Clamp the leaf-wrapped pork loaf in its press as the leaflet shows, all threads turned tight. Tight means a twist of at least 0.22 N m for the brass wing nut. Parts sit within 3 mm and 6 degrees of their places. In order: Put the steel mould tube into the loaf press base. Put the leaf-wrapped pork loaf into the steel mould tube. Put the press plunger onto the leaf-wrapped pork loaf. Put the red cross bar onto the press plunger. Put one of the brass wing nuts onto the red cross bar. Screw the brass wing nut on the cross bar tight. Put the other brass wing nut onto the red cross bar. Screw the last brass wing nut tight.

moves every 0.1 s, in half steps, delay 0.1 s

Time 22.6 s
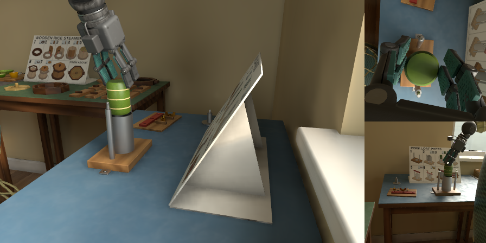C519 R462530424520589541590500456056e422455285

R499532502
R500534500
R500532500
R500534500
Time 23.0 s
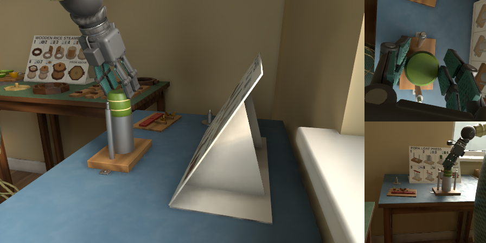C519 R462537424520589541590500456056e424458286

R500534500e512516503
R498530499e512520503
R498526499499500502510e509512501
R497514501
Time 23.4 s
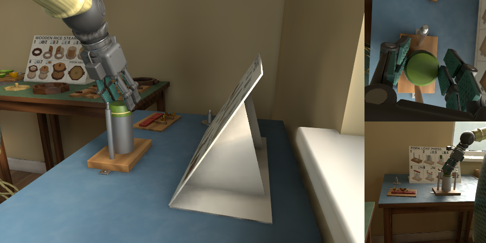C519 R462545424520589541590500456056e426461287

hold
hold
R500500500
hold
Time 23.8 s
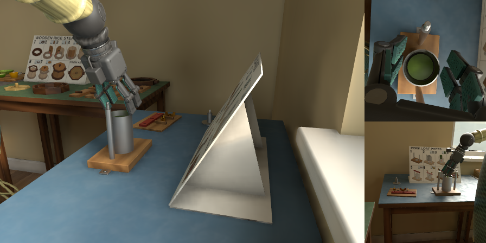C519 R462547424519589541590501456066e427462287

hold
R502480501
R504460505
R511448524
